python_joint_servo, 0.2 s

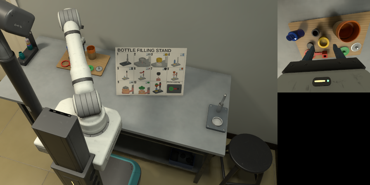R joints -34 56 77 1 46 32, 597 362 87, 0 1 -100, 2 -100 -1, 64. Torso joints 579. Base. Camera -490 -409 1246, 59 19 -78, 31 -95 1
arm.servo_j([-0.591, 0.984, 1.350, 0.010, 0.807, 0.560])
arm.gripper.move(0.064)
torso.move(0.579)
base.move(0.000, 0.000, 0.000)

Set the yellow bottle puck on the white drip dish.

arm.servo_j([-0.591, 1.037, 1.339, 0.011, 0.764, 0.559])
